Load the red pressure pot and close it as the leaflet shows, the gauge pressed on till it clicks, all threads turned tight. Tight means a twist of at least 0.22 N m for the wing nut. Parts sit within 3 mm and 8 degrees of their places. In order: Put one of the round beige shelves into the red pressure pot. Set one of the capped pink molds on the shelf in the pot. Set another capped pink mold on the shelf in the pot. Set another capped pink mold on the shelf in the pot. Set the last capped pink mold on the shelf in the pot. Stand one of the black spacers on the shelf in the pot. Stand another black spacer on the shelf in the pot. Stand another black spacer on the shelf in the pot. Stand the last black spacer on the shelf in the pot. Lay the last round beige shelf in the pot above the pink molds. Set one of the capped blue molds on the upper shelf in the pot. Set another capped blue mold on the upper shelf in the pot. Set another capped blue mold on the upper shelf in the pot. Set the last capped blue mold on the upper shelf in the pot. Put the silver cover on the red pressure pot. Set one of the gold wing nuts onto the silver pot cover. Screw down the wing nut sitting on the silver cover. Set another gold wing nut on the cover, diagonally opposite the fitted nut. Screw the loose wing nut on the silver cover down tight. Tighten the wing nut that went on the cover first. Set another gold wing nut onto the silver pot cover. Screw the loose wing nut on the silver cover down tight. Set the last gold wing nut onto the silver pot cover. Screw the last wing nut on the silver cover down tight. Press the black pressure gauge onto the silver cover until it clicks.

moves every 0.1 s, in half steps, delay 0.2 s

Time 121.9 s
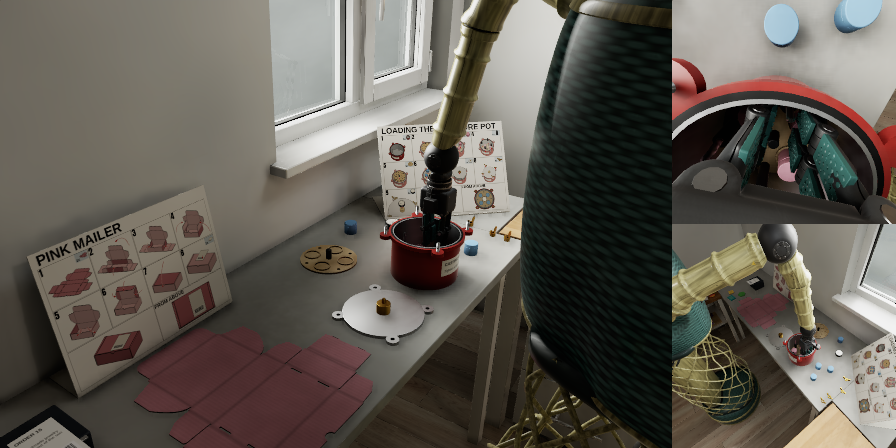C526 R565681601500600501578500437023e591507577

R451436504500494500521
R423470508500490500500
R407494511499486499500
R400504512499484499500
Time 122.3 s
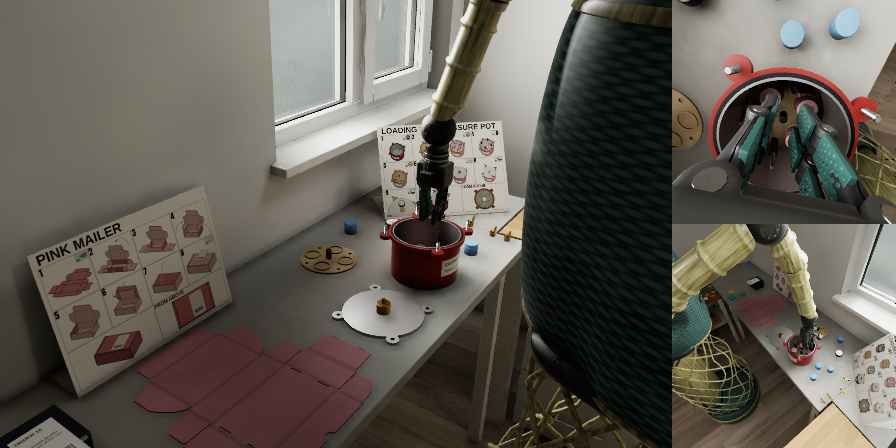C526 R559664602500600501579501439025e594494573

R400506512500484500500e464536498
R399506511501484501500e466540499
R399506511501486501500
R397506510501486501500
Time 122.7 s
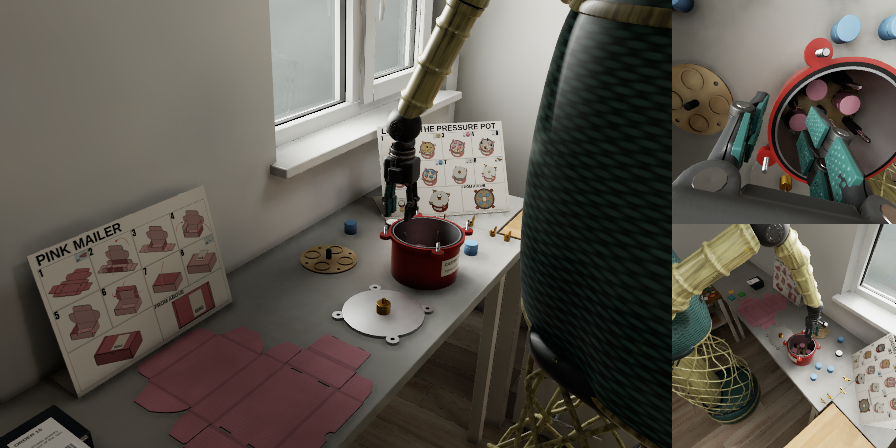C526 R538664604500600500586500448044e587500572

R396506511501484501500
R399506511501484501500
R403514512500484500500
R409524512500484500500e466572499
